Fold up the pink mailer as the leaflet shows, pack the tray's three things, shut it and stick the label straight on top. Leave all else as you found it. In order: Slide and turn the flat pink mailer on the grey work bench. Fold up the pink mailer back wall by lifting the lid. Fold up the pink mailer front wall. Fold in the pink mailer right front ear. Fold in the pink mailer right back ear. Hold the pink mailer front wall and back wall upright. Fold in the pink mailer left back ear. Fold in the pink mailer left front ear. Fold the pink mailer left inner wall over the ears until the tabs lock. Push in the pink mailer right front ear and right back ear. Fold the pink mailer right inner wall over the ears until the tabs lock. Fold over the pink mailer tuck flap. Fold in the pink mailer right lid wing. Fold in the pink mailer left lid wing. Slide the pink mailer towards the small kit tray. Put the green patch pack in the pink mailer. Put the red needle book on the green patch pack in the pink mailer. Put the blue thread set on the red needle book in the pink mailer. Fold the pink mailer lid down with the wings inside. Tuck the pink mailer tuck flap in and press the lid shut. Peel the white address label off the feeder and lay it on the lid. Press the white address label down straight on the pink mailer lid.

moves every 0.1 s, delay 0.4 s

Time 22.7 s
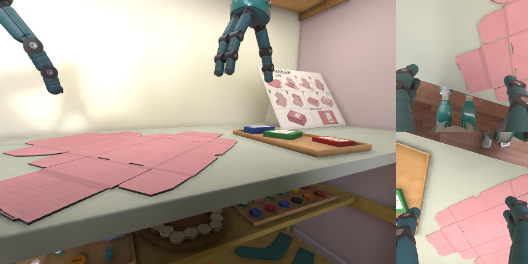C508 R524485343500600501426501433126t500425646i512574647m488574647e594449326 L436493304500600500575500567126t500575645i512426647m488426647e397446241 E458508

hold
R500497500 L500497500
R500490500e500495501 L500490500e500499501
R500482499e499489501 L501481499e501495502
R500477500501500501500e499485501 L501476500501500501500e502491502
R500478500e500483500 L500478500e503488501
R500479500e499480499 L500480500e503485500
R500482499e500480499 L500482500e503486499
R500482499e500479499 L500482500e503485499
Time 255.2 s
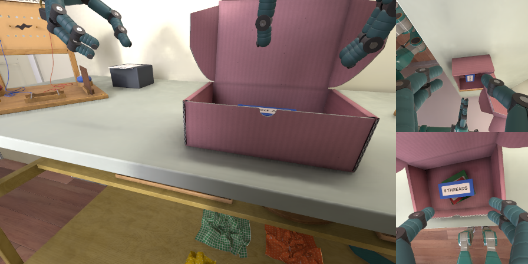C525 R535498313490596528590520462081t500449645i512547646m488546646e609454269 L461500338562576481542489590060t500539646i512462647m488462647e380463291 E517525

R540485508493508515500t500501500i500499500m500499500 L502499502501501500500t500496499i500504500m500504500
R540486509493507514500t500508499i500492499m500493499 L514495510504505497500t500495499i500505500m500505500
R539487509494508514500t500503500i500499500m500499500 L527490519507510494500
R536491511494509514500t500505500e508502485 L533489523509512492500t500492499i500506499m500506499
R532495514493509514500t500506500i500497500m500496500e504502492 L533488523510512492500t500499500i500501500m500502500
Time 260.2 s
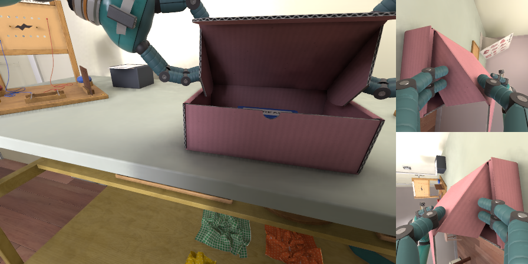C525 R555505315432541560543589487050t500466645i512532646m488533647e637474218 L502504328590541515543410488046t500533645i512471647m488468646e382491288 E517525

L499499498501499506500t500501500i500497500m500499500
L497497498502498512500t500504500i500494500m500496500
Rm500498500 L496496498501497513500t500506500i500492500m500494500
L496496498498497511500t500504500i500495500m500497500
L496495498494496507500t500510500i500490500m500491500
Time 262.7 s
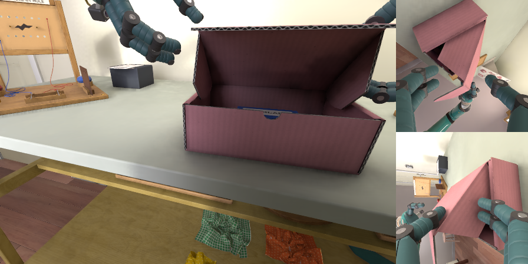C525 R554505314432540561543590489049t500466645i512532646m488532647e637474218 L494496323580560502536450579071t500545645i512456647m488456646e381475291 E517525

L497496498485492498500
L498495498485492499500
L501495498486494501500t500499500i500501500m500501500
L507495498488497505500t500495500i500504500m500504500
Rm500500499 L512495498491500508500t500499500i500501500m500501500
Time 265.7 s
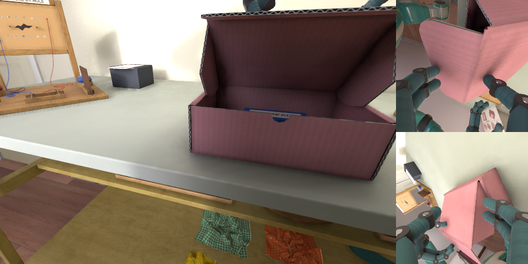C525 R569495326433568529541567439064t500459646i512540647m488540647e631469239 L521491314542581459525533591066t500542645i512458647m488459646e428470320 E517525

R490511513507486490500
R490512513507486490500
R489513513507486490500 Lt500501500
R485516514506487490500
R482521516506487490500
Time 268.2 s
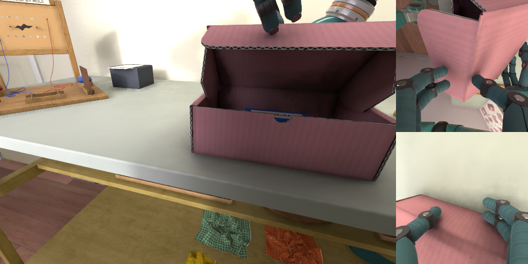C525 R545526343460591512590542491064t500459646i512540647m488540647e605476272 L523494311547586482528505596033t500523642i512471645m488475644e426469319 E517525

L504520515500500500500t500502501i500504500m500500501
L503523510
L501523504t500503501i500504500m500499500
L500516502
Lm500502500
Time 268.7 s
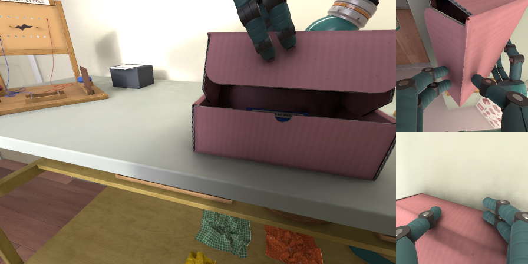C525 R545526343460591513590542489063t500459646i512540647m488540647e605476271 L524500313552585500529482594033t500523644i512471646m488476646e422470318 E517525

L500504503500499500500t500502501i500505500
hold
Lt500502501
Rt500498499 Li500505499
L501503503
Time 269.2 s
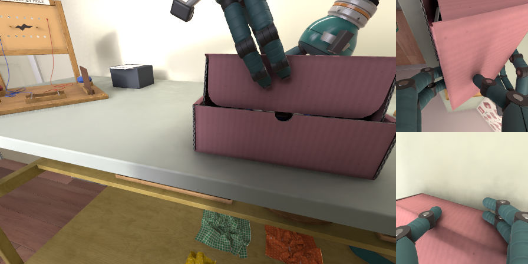C525 R545526343460591513590542489063t500460646i512540647m488540647e605476271 L525506314553585499529483594038t500525644i512469647m488471647e421474318 E517525

L502508500
Rt500498500 L502514496500499500500i500504499m500503499
L500514495501499500500t500501500i500502500m500501500
L499512495501499500500i500501500m500501500
Rt500497501 L499511496t500501500i500501500m500499500
L499510496i500501499
L499508495496500502500t500502500i500499499m500498499
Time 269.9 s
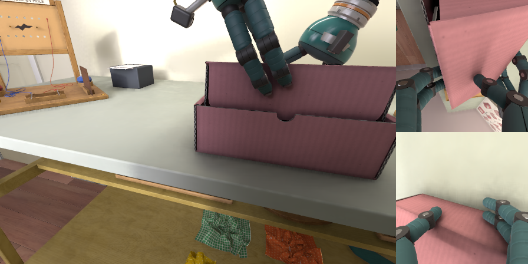C525 R545526343460591513590541489063t500460645i512540647m488540647e605476271 L525509313553585500528482594042t500527645i512466648m488469648e421476318 E517525

L499506494494500503500t500510500i500494499m500493499
L499504492493500503500t500521500i500486499m500485499
L498502489494500502500t500522500i500490500m500488500
L497499485t500519500
L497496482t500506500i500499500e500495501
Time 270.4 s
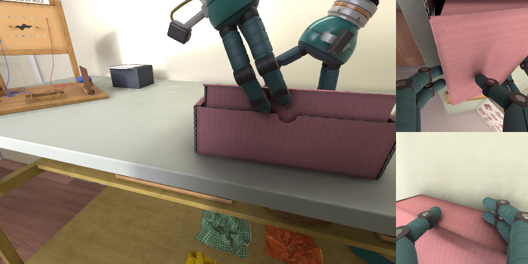C525 R545526343460591512590542489064t500458646i512540647m488540647e606476271 L524513310553585501528482594048t500530645i512464647m488467647e420478317 E517525

Rt500501500 L498497484t500497500
L498501487t500494500
L499506492499500500500t500495500
L499510495
L499512497
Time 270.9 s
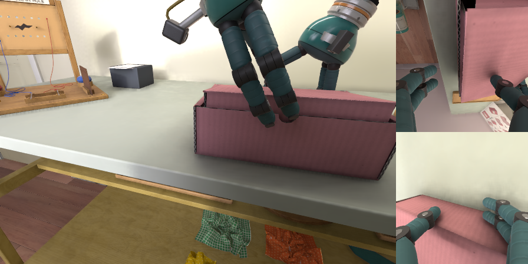C525 R545526343460591512590542490065t500458646i512540647m488540647e605476271 L523513303551586495528489595083t500554645i512454647m488454647e421478317 E517525

L499512498t500497501
L500508499
Lt500496501
Lt500496500
hold
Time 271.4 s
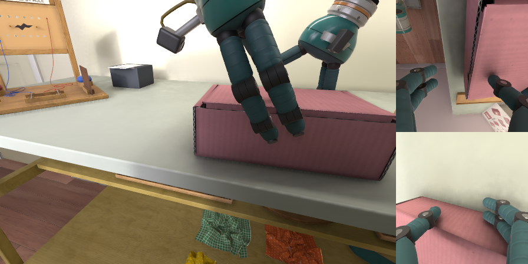C525 R545525343460591512590542490064t500458646i512540647m488540647e605476271 L522516299551586495528489595078t500549645i512454647m488454647e420479317 E517525

R501498501 L500500500t500496500
R502488506 L499489500
R504475511 L497477504501500501500t500494500i500504500m500503500
R505468511 L488477514505498501500t500489500i500511500m500511500
R508466508500501500500t500504500i500496500m500496500 L478484524508497502500t500489500i500511500
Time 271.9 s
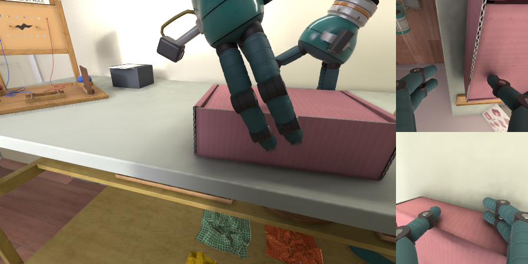C525 R545525343460591512590542490064t500458646i512540647m488540647e606476271 L522518299551586495528489595077t500548645i512454647m488454647e420480317 E517525

R511470504499504501500t500511500i500495500m500490500 L471490532511497502500t500488500i500512500m500512500
R514476501498508502500i500495500m500495500 L468494537513497503500t500488500i500512500m500512500e467483488
R516486499497512503500t500505500i500495500m500495500 L466496538513496503500t500488500i500512500m500513500e467483485
R518492497496516504500t500503500i500495500m500496500 L466496538514496503500t500489500i500513500m500513500
R518496496496517504500i500499500m500499500 L466496538514496503500t500495499i500504499m500505499
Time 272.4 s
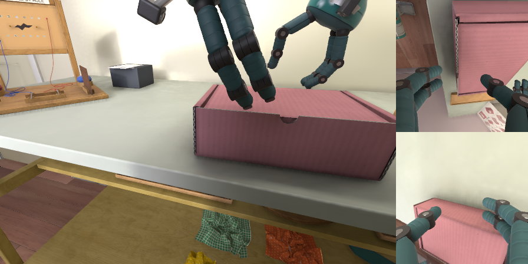C525 R548511347459591513590542488061t500460646i512538647m488539647e603469273 L515509307549587504525481595056t500536646i512463647m488463647e416474316 E517525

R518496496496517504500t500507498i500496499m500496499 L466496538513496503500t500485495i500512496m500512496
R518495496496517504500t500501500i500498500m500498500 L466496538514496503500t500496499i500504499m500504499
R518495495496517504500t500499500 L466496538514496503500t500488496i500511497m500511497
R518495495496517504500 L466496538514496503500t500505503i500499502m500498502
R518495496496517504500i500499500 L466497538514496503500t500505502
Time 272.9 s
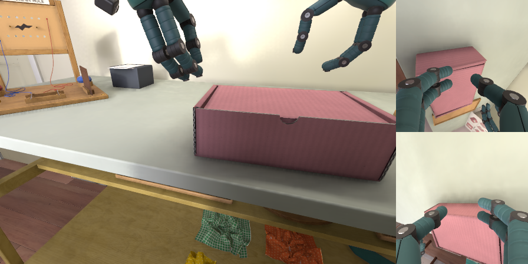C525 R557504346458589518580546462046t500469646i512533647m488532647e610466269 L496506328543585530520458589027t500522645i512478647m488478647e398466308 E517525

R518495496496517504500 L466497538514496503500e482487482
R518495496496517504500 L466496538513496502500
R518495496496516504500 L466496538513496502500i500499500
R518495496496516504500 L466497538514496503500
R518496496496517504500e510492485 L467498537514497503500
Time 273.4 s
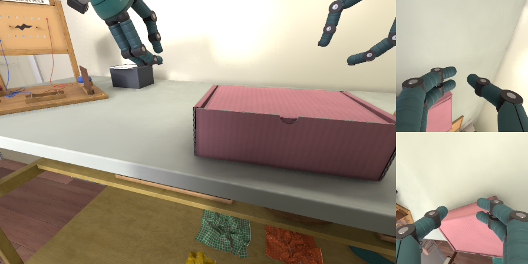C525 R567501344458587526559548435044t500469646i512530647m488530647e617465261 L477504350536576554517438576018t500518645i512483646m488482646e386461297 E517525

R518495496496517504500e509492486 L468498537512497503500
R518494496496517504500 L469501536510497502500
R517495496496517504500 L472504535507498501500
R517495496496517504500 L475507533504498501500
R518495496496517504500 L477509531502499501500
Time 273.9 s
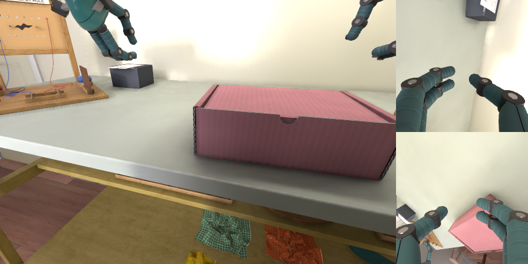C525 R578499342461586533531546417044t500469646i512530646m488530647e623463254 L458502371528561574516421559021t500520645i512481647m488481647e379457289 E517525

R518495496496517504500 L479510531
R517495496496516504500 L479511531
R517495496496516504500 L479511531
R517495496496517504500 L481510528
R518494496496517503500 L488505517
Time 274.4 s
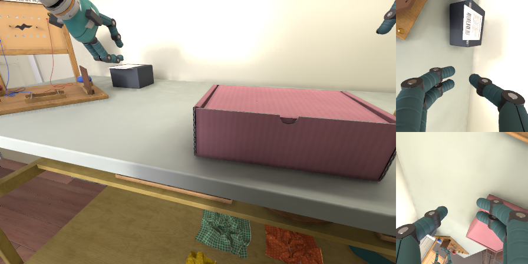C525 R588496340465586538499540409044t500469646i512530646m488530647e627460247 L443505390524555580516416552021t500520645i512481647m488481647e379459289 E517525

R517495497497516503500
R511497498498510502500 L500500500
hold
hold
hold
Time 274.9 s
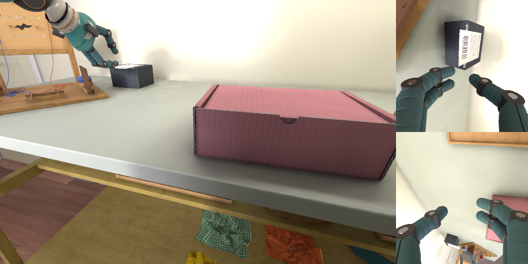C525 R597493338472586542467532411044t500469646i512530646m488530647e629457242 L434509404525554580516416552021t500520645i512481647m488481647e382464293 E517525

L501506508e505501505
L502512515
L502514517
L500513516t500498500i500503500m500503500
L498508515t500494498i500505498m500506498
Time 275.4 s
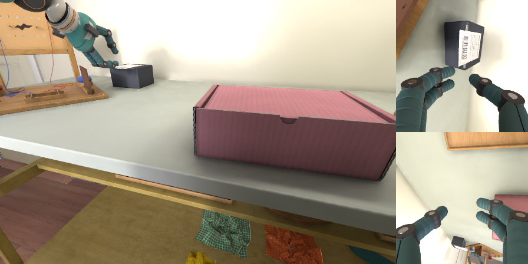C525 R599492337473586543461531413044t500469646i512530646m488530647e630456241 L435510404524554580516416552021t500520645i512481647m488481647e382464294 E517525

L497506513t500498500i500502500m500503500
L497506512t500493498i500506498m500506498
L496505512t500502501i500498501m500499501
L496504512t500501501i500499501
L496504511
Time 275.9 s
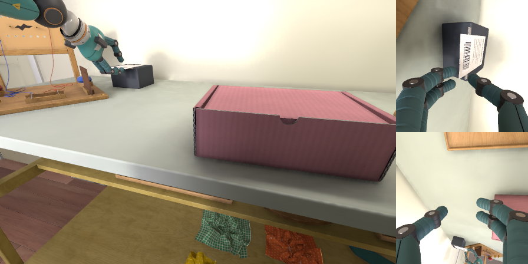C525 R599492337473586543461531413044t500469646i512530646m488530647e630456241 L435516413525554580516416552015t500517644i512484646m488484646e388469299 E517525

L497503506
hold
L500500500
Lt500495500i500505500m500505500
hold
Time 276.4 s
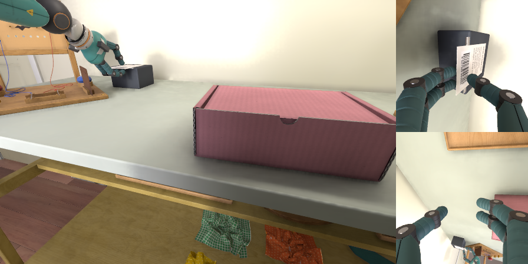C525 R599492337473586543461531413044t500469646i512530646m488530647e630456241 L433519419525554580516416552016t500517645i512484647m488484647e393472303 E517525

Lt500495500i500505500m500506500
Lt500497499i500503499m500503499
Lt500489495i500509496m500509496
Lt500497499i500503499m500503499
Lt500492497i500507498m500507498
Lt500488494i500511496m500509496
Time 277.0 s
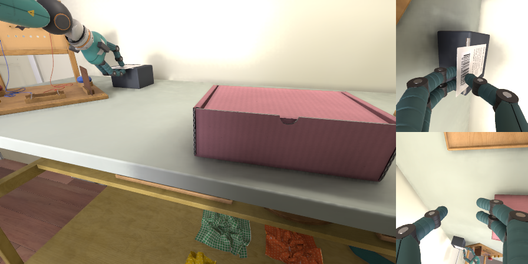C525 R599492337473586543461531413044t500469646i512530646m488530647e630456241 L433519419524554580516416552007t500512645i512488647m488488647e393472303 E517525

Lt500488494m500508496
Lt500491496i500509496m500504498
Lt500494497i500506497m500501500
Lt500495498i500505498m500499501
Lt500496499i500504499m500499501
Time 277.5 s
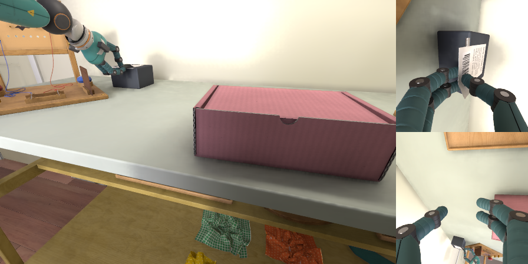C525 R599492337473586543461531413044t500469646i512530646m488530647e630456241 L433519419524554580516416552000t500507644i512492646m488496644e393472303 E517525

Lt500498499i500502499
Lt500500499i500501500m500501499
Lt500500499i500500499m500501499
hold
Lt500499500
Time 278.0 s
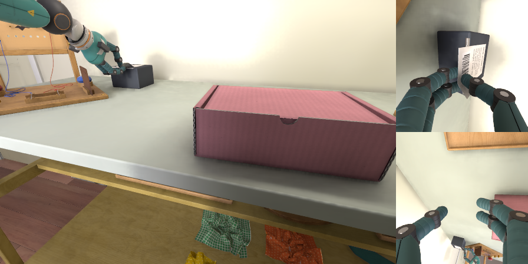C525 R599492337473586543461531413044t500469646i512530646m488530647e630456241 L433519419524554580516416552000t500507644i512492646m488496645e393472303 E517525

hold
Li500501500
L500495501
L500487502502500499500
L501479502503500499500m500501499
L501476501503500499500
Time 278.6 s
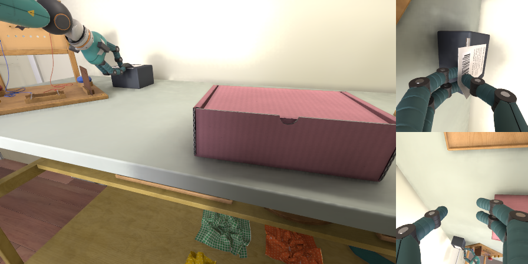C525 R599492337473586543461531413044t500469646i512530646m488530647e630456241 L433519419524554580516416552000t500508644i512491645m488496644e393472303 E517525

L501472500503500499500
L501468497503500499500
L501464495503500499500t500499500m500502500
L501461493502500499500
L501469494i500501499
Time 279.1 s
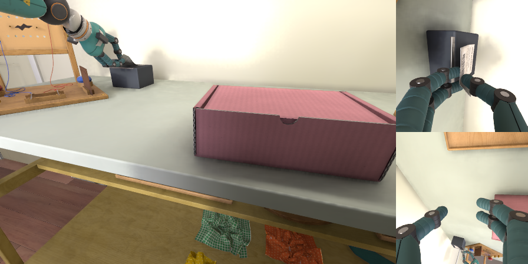C525 R599492337473586543461531413044t500469646i512530646m488530647e630456241 L433511420525551582515414549000t500508644i512492646m488496644e392470303 E517525

L501485497501500500500t500499499
hold
L500501501i500501500m500501499
hold
hold
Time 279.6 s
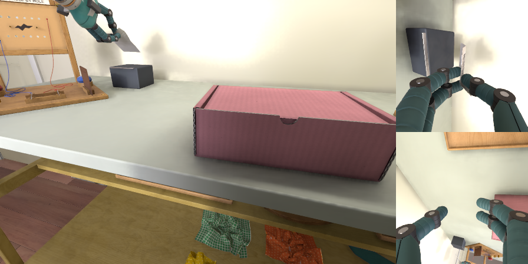C525 R599492337473586543461531413044t500469646i512530646m488530647e630456241 L433492417526547584514412545000t500507644i512492646m488497644e388463300 E517525

Lm500501499
hold
hold
hold
Lt500498500i500499500
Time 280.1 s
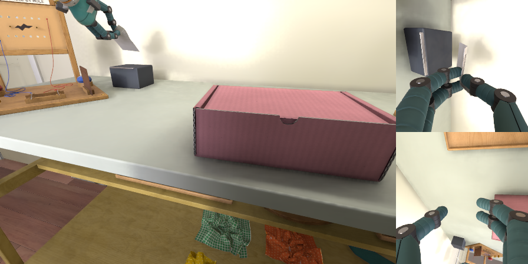C525 R599492337473586543461531413044t500469646i512530646m488530647e630456241 L433492417526547585514412545000t500507643i512493645m488497644e388462299 E517525

Le500497500
Le501492501
Le501488500
Lt500499499i500501500m500502499e502485501
Le502487501
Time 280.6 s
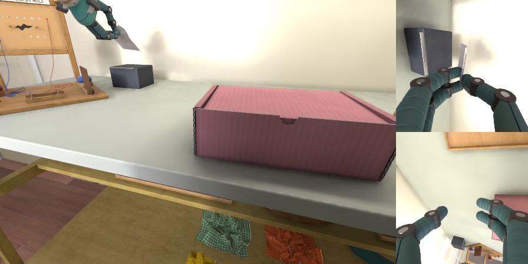C525 R599492337473586543461531413044t500469646i512530646m488530647e630456241 L433492417526547585514412545000t500507643i512493645m488497644e388462299 E517525

Re500498500 Le502488500
Re500499501 L500500500e503488501
Le503489500
Le504488501
Lt500499500e504488501
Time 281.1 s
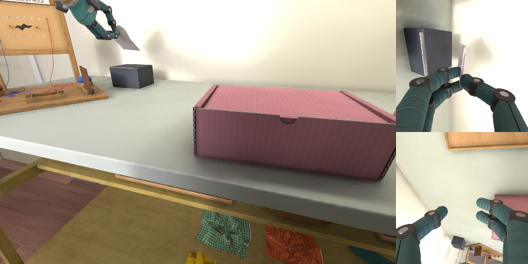C525 R599492337473586543461531413044t500469646i512530646m488530647e630456241 L433492417526547585514412545000t500507643i512492646m488496644e389455300 E517525

Le504488500
Le505488501
Lt500500499m500503500
Le503494501
hold
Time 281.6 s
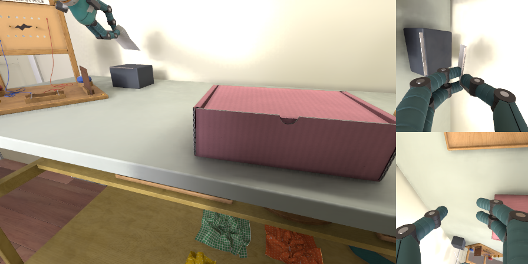C525 R599492337473586543461531413044t500469646i512530646m488530647e630456241 L433492417526547585514412545000t500507643i512492646m488496644e391450300 E517525

hold
Lm500501499
hold
L501500499t500498500i500500499
L515498492
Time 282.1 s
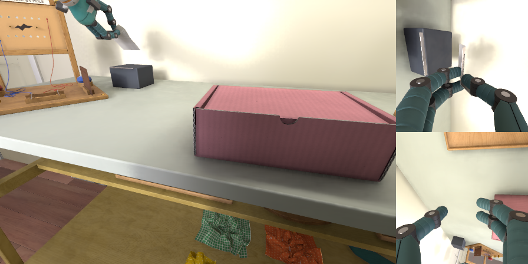C525 R599492337473586543461531413044t500469646i512530646m488530647e630456241 L433492417526547585514412545000t500508643i512492646m488498644e392446300 E517525

L533496483
L543494477t500498500m500501500
L544495475
L545497475500501499500m500501499e504499503
L545501474m500501499e508498506
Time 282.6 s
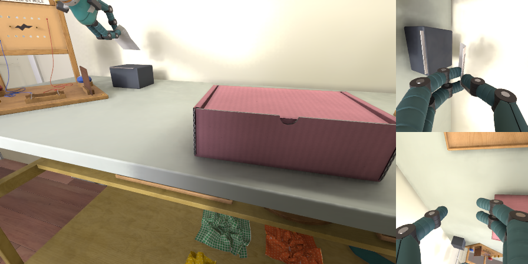C525 R599492337473586543461531413044t500469646i512530646m488530647e630456241 L438491415526547584514412545000t500508644i512492645m488497644e392446300 E517525

L545502474500502500500t500499499i500500501e509499507
L545501474m500501499e511501509
L545502473500501500500e516500512
L545503473500502500500i500501500
L545502474
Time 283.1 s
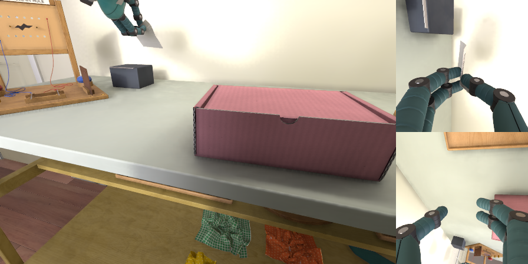C525 R599492337473586543461531413044t500469646i512530646m488530647e630456241 L463490401527547584514412545000t500507644i512492645m488496644e395446302 E517525

L544504474
L544502474500502500500e528501515
L544502473e529498514
L545502473e534501515
L545502473500501500500e536502514
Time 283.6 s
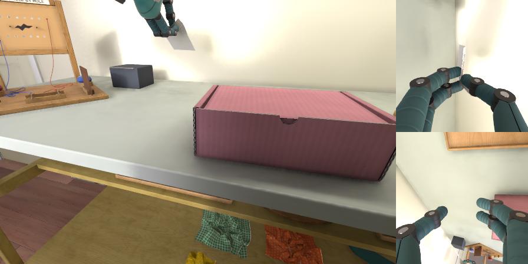C525 R599492337473586543461531413044t500469646i512530646m488530647e630456241 L485491387529547584515412544000t500507643i512492646m488496644e402447308 E517525

L545503473500502500500e537502512
L544502474500502500500i500501499m500502499e538502510
L544502474e543502508
L545502473500501500500e544502506
L545503473500502500500m500502500e545502503
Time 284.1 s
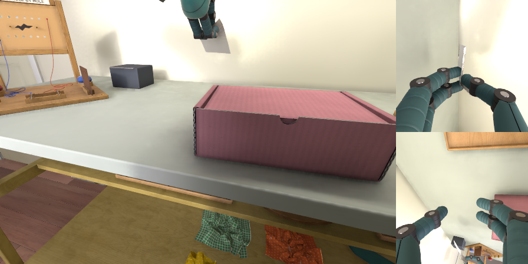C525 R599492337473586543461531413044t500469646i512530646m488530647e630456241 L510492372531547583516412544000t500507643i512492646m488496644e420448316 E517525

L544504473
L545499473500501499500
L544503473500502500500e544505495
L544502473500502500500e545501491
L544503473
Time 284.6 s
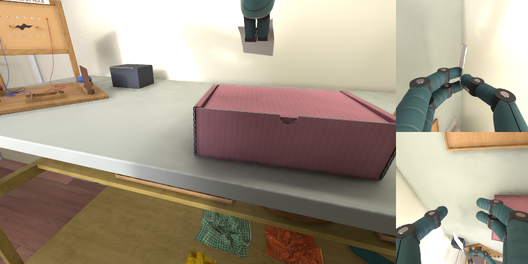C525 R599493337473587542461531413044t500469646i512530646m488530647e630456241 L535494358533547582518412544000t500507643i512493645m488497644e444449320 E517525

L544502473500502500500t500499499i500500501
L543502474
L530501481m500501499
L513501492
hold
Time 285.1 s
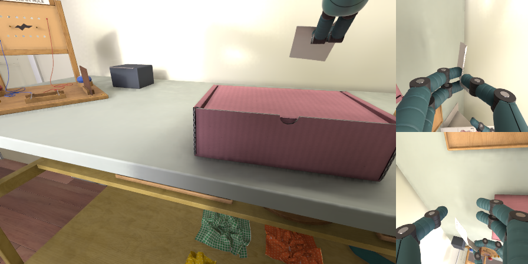C525 R599492337473586543461531413044t500469646i512530646m488530647e630456241 L560495343535547581519412543000t500507643i512493645m488497644e469451317 E517525

Li500500499m500501499
L499500500
hold
hold
hold
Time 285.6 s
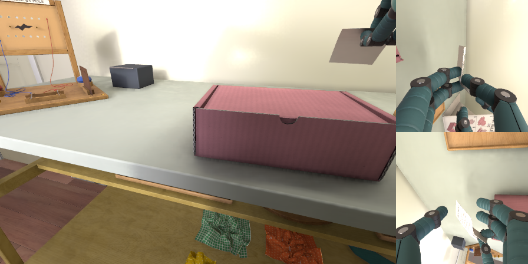C525 R599492337473586543461531413044t500469646i512530646m488530647e630456241 L573495335536547580519412543000t500507643i512492646m488497644e482453311 E517525

B498500501
B489501507
Lt500498500m500501500 B475502516
B460502525
B449502531
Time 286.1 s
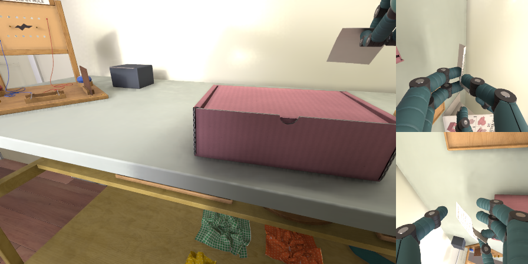C525 R599492337473586543461531413044t500469646i512530646m488530647e630456241 L573495335536547580519412543000t500507643i512492645m488497643e482453312 E517525

B444502534
B445502534
B451502531
B462502525
B476502516
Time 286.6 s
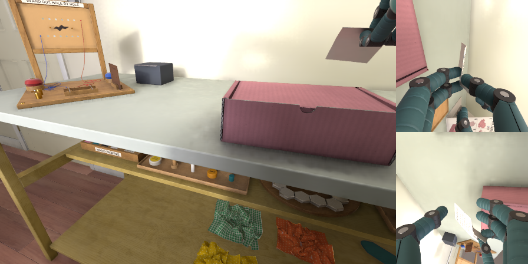C525 R599492337473586542462531413044t500469646i512530646m488530647e630456241 L573495335536547580519412543000t500507643i512492645m488496644e482453311 E517525

Li500500501m500502499 B490501507
hold
Lt500499499
hold
hold
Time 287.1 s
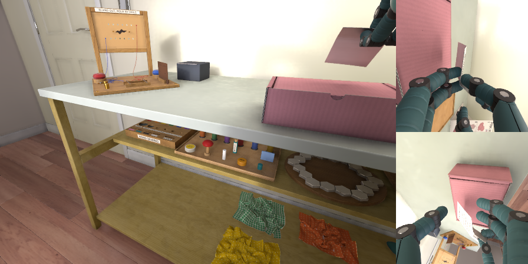C525 R599492337473586543461531413044t500469646i512530646m488530647e630456242 L573495335537547581519412543000t500507643i512492645m488496644e482454312 E517525

Li500501499
hold
Lm500502499
Lt500499500
hold
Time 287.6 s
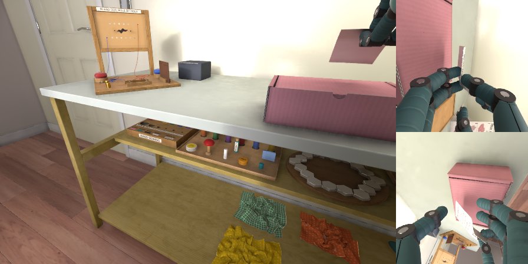C525 R599492337473586543461531413044t500469646i512530646m488530647e630456241 L573495335536547580519412543000t500507643i512492646m488496644e482453312 E517525

hold
hold
R499504514 L500504501500499499500
R498507528 L501508501499498498500t500499499
R497509533 L501511502499497498500m500502500
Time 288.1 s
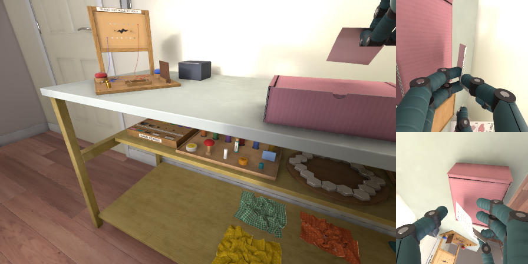C525 R599492337473586543461531413044t500469646i512530646m488530647e630456241 L573495335536547580519412543000t500507643i512492645m488497644e482453312 E517525

R498508530500501500500 L501510502499497498500
R499505518 L501509501499498498500
L501509501499498498500
L501509501499498498500m500502499
L501508501500498498500
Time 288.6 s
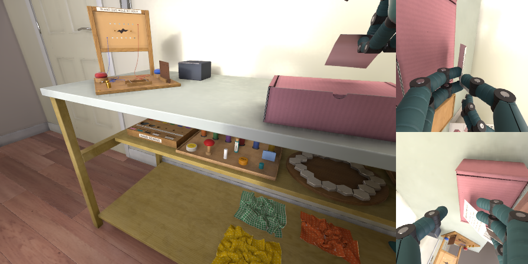C525 R598495347473586542462531413044t500469646i512530646m488530647e625458250 L573498336535547581516412544000t500507643i512492645m488497644e483456311 E517525

L501505501
hold
Li500499500m500501499
hold
Lt500498499
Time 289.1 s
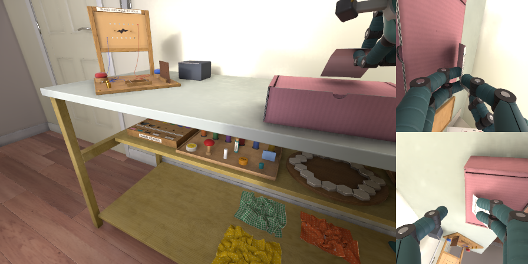C525 R598496352473586543461531413044t500469646i512530646m488530647e623459254 L573503336533547582511412546000t500507643i512492645m488497644e484460311 E517525

hold
hold
R501500501 Lt500498500i500501500
hold
hold
